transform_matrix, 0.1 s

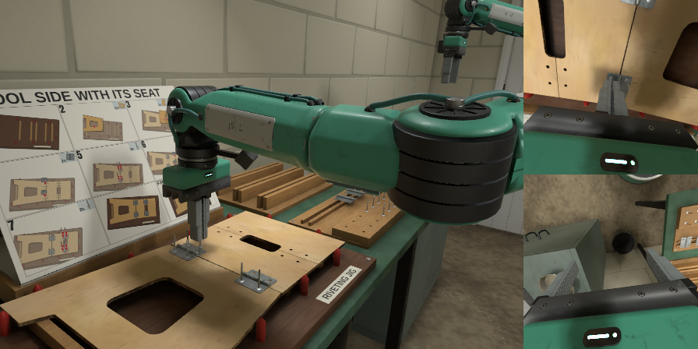R 458 -343 320, 0 0 -100, 0 100 0, 110. L 648 548 62, 0 0 -100, 1 100 0, 2. Base. Camera 218 972 338, 56 -78 -27, -81 -59 4
right matrix: -1.000 0.000 -0.002 0.458 0.000 1.000 0.000 -0.343 0.002 0.000 -1.000 0.320; gripper: 0.110
left matrix: -1.000 0.006 -0.002 0.648 0.006 1.000 -0.003 0.548 0.002 -0.003 -1.000 0.062; gripper: 0.002
base: 0.000 0.000 0.000

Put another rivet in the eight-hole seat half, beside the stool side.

left matrix: -1.000 0.006 -0.002 0.648 0.006 1.000 -0.003 0.548 0.002 -0.003 -1.000 0.055; gripper: 0.017
